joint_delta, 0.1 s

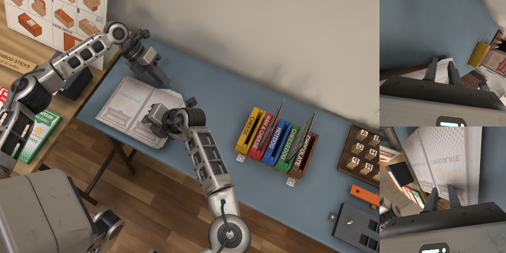R joints 92 9 -94 69 -55 58 -143, 481 122 51, -14 65 -74, 16 -73 -67, 25. L joints 82 34 -72 48 115 -78 23, 619 189 52, 14 -66 -74, 16 -72 67, 26. Torso joints 199. Base. Camera 254 -224 906, 32 26 -91, 63 -77 0

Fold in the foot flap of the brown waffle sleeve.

R479503493506489483494500 L496490501480499500488500 B500500500
